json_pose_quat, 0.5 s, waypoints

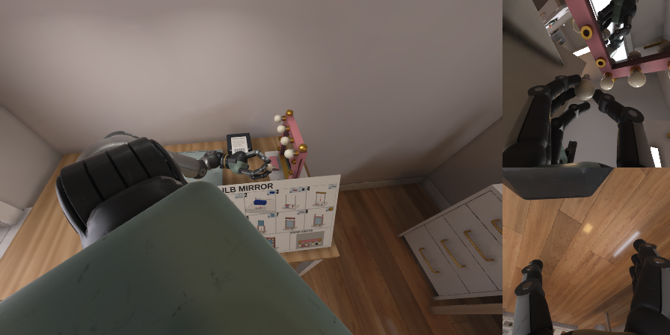R 92 -351 411, 0 -12 -99, 100 4 -1, 126, tips 0 -79 143, 23 77 145, 0 78 144, -23 78 145. L 429 348 962, 48 -85 23, 66 52 54, 23, tips 0 18 144, 23 -17 147, 0 -22 147, -23 1 143. Base. Head 49 53. Camera 101 58 1526, 40 45 -80, 75 -66 0
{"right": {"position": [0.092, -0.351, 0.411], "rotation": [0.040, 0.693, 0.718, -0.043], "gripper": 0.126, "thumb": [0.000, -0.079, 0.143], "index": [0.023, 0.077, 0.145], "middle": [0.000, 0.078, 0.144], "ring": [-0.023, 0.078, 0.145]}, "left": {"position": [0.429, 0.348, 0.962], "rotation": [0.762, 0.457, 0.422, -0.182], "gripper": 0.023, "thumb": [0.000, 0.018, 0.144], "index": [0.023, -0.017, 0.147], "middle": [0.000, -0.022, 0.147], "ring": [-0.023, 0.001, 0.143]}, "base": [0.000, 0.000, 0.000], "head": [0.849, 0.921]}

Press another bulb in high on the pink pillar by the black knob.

{"right": {"thumb": [0.000, -0.080, 0.143]}, "left": {"position": [0.451, 0.333, 0.979], "rotation": [0.803, 0.390, 0.430, -0.136], "gripper": 0.008, "thumb": [0.000, 0.004, 0.139], "index": [0.023, -0.006, 0.143], "middle": [0.000, -0.010, 0.143], "ring": [-0.023, 0.000, 0.143]}, "head": [0.847, 0.921]}
